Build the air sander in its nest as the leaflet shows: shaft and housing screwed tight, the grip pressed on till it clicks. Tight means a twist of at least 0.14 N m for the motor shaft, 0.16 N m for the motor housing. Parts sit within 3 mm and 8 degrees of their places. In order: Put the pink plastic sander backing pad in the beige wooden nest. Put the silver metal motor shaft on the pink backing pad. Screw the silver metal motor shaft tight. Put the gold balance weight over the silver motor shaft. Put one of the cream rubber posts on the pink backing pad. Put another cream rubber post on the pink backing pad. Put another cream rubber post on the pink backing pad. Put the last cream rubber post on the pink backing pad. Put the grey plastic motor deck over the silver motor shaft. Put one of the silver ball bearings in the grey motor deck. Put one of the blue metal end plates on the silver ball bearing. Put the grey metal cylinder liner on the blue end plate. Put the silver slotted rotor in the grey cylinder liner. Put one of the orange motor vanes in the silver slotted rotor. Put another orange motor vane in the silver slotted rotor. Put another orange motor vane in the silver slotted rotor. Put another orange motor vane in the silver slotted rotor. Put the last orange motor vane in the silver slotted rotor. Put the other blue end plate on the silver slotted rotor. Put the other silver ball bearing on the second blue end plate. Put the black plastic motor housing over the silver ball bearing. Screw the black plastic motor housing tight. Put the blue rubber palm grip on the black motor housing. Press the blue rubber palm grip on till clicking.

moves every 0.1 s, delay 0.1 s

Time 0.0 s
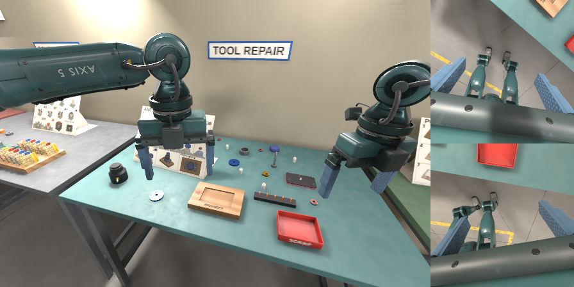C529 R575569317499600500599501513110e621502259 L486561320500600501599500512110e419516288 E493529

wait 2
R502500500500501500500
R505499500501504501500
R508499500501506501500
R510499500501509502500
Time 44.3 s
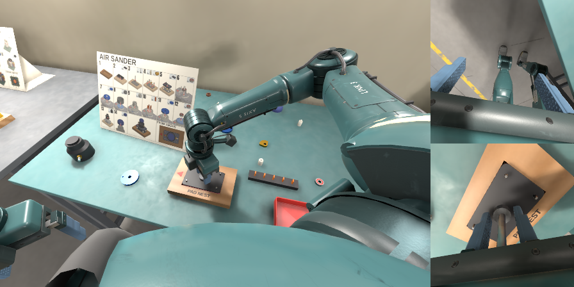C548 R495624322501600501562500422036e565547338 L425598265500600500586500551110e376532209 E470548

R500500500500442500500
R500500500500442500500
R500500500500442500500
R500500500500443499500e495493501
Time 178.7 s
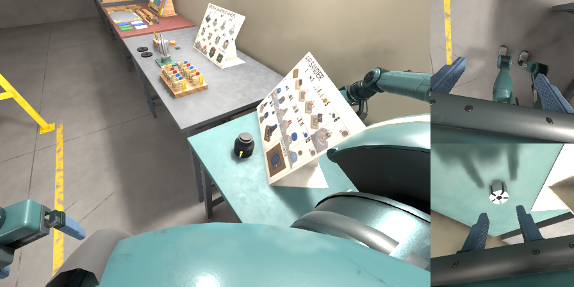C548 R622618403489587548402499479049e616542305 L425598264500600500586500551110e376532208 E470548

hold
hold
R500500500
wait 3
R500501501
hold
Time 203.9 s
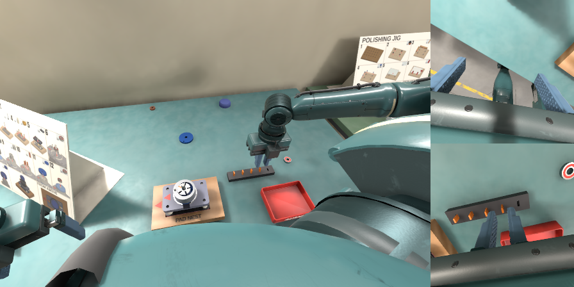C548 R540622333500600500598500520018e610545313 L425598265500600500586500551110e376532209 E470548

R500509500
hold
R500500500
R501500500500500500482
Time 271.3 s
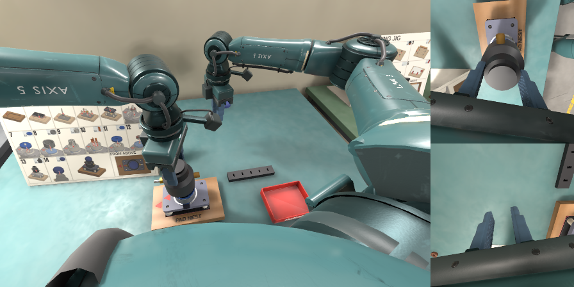C548 R505598364500600500541500409028e575541335 L483588303500600500489500401052e419515268 E470548

L500499500
L501500500
L503506499501499499500
L504512498501498499500
L503517498
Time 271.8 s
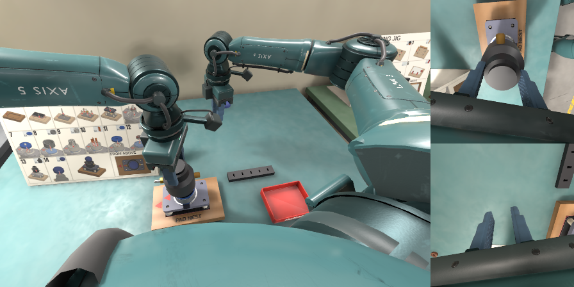C548 R505598364500600500541500409028e575541335 L483589303500600501490501401052e419515268 E470548

L501518499
L500515500
L500510500501500500500
L500507500
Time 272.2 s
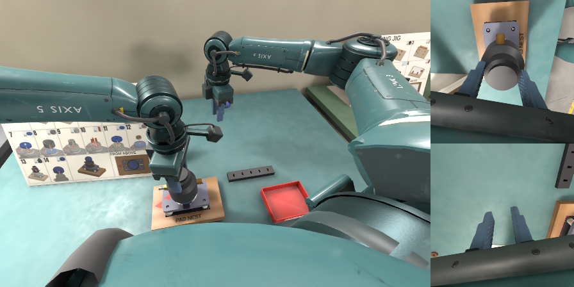C548 R505598364500600500541500409028e575541335 L484596303501600501491501400052e420519269 E470548

L500505500
L500505500
L500504500
L500503500
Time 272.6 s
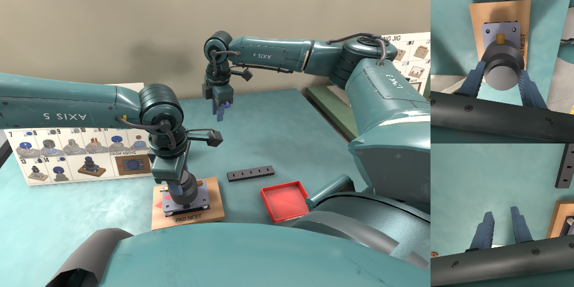C548 R505598364500600500541500409028e575541335 L484598303501600502491502400052e420520270 E470548

hold
hold
hold
L500501501500499500500
L501503501500498500500
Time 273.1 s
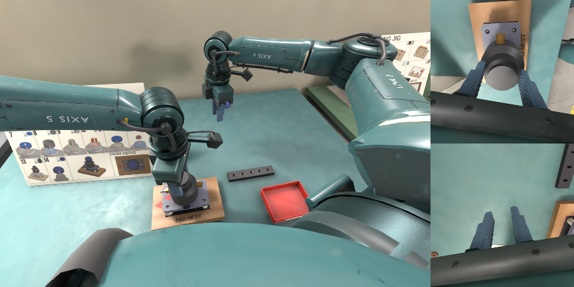C548 R505598364500600500541500409028e575541335 L484599303501600502491502400052e420520270 E470548

L501505501500498500500
L500505500
hold
L500501500
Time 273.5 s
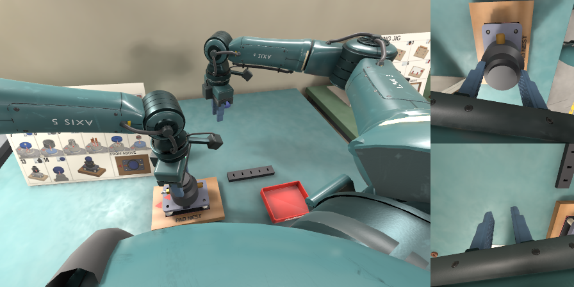C548 R505598365500600500541500409028e575541335 L484601303501600502493502400052e420521271 E470548

hold
hold
L500500500500523500500
L500500500500546500500
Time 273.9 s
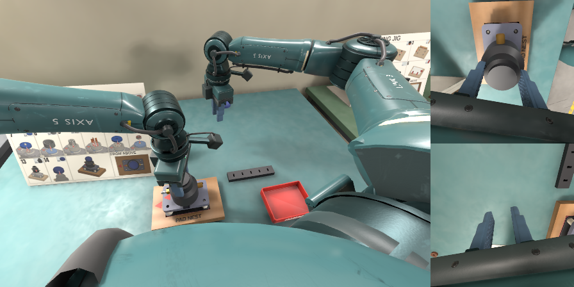C548 R505598365500600500541500409028e575541335 L484601303501600502491502400052e420521271 E470548

L500500500500557501500
L500500499500557501500
L500500499500557501500
L500500499499558501500
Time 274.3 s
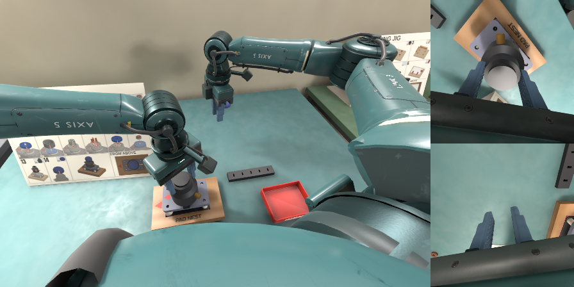C548 R505598364500600500541500409028e575541335 L484601303501600502423502437052e419524271 E470548

L500500499499558501500
L499500499499558501500
L499500499499558501500
L499500500499558501500
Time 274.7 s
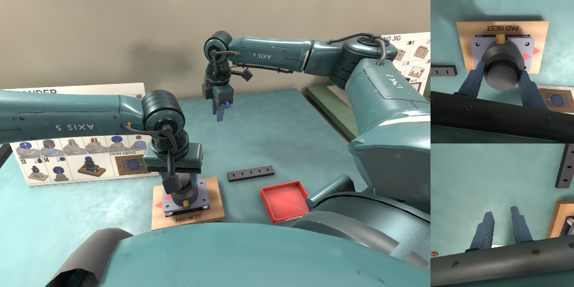C548 R505598364500600500541500409028e575541335 L484601303501600501401501515052e418528271 E470548

L499500500500557502500
L499500500500557502500
L499500500500558501500e502500501
L499500500500558501500
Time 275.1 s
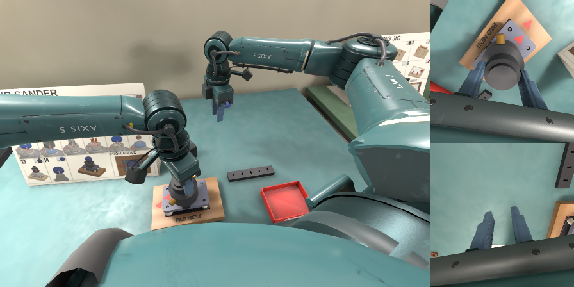C548 R505598365500600500541500409028e575541335 L484601303500600500444500583052e418530271 E470548

L499500500500557501500
L499500500500557501500
L500500500500557501500
L500500500500558500500
